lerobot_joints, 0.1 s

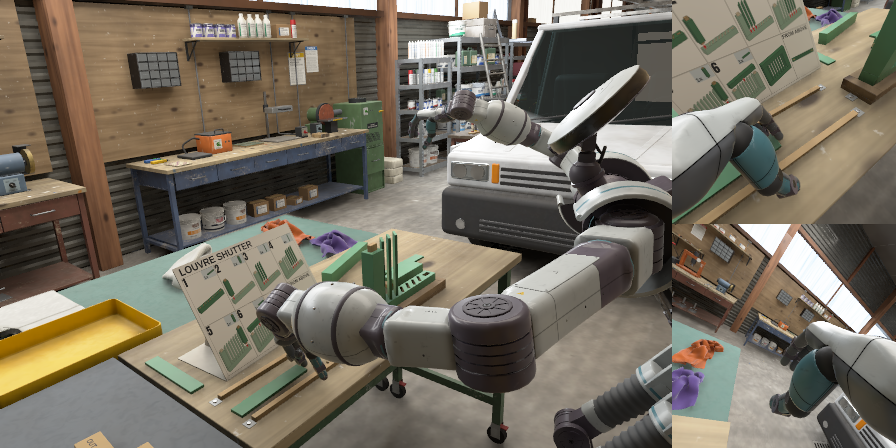R joints 145 87 -87 110 -135 78 -126, 686 -658 425, 39 -30 -87, 70 -52 49, 57, tips 22 19 153, 29 96 155, 6 97 155. L joints 115 65 -94 87 115 -59 -15, 740 369 29, -34 -19 -92, -79 58 17, 48, tips 21 -11 153, 21 -105 155, 9 -54 93. Torso joints 396. Base. Camera 282 1307 708, 35 -89 -30, -93 -35 -6
{"right_j1.pos": 145.4, "right_j2.pos": 87.0, "right_j3.pos": -87.3, "right_j4.pos": 109.9, "right_j5.pos": -135.0, "right_j6.pos": 78.0, "right_j7.pos": -125.7, "right_grip.pos": 48, "right_thumb_x.pos": 21.8, "right_thumb_y.pos": 19.0, "right_thumb_z.pos": 153.1, "right_index_x.pos": 29.5, "right_index_y.pos": 96.3, "right_index_z.pos": 154.8, "right_middle_x.pos": 5.7, "right_middle_y.pos": 96.7, "right_middle_z.pos": 154.6, "left_j1.pos": 115.3, "left_j2.pos": 64.7, "left_j3.pos": -94.0, "left_j4.pos": 86.9, "left_j5.pos": 114.9, "left_j6.pos": -59.5, "left_j7.pos": -14.6, "left_grip.pos": 41, "left_thumb_x.pos": 21.4, "left_thumb_y.pos": -10.8, "left_thumb_z.pos": 153.2, "left_index_x.pos": 21.3, "left_index_y.pos": -104.9, "left_index_z.pos": 154.6, "left_middle_x.pos": 8.6, "left_middle_y.pos": -54.2, "left_middle_z.pos": 93.0, "t1.pos": 396.1, "forward.pos": 0.0, "left.pos": 0.0, "turn_left.pos": 0.0}

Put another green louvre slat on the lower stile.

{"right_j1.pos": 145.4, "right_j2.pos": 87.0, "right_j3.pos": -87.3, "right_j4.pos": 109.9, "right_j5.pos": -135.0, "right_j6.pos": 78.0, "right_j7.pos": -125.6, "right_grip.pos": 48, "right_thumb_x.pos": 21.9, "right_thumb_y.pos": 18.6, "right_thumb_z.pos": 153.1, "right_index_x.pos": 29.4, "right_index_y.pos": 96.4, "right_index_z.pos": 154.8, "right_middle_x.pos": 5.7, "right_middle_y.pos": 96.0, "right_middle_z.pos": 154.5, "left_j1.pos": 114.8, "left_j2.pos": 64.7, "left_j3.pos": -93.4, "left_j4.pos": 85.0, "left_j5.pos": 115.4, "left_j6.pos": -60.5, "left_j7.pos": -16.3, "left_grip.pos": 41, "left_thumb_x.pos": 21.3, "left_thumb_y.pos": -11.0, "left_thumb_z.pos": 153.3, "left_index_x.pos": 21.4, "left_index_y.pos": -105.0, "left_index_z.pos": 155.0, "left_middle_x.pos": 8.6, "left_middle_y.pos": -54.2, "left_middle_z.pos": 92.4, "t1.pos": 396.1, "forward.pos": 0.0, "left.pos": 0.0, "turn_left.pos": 0.0}
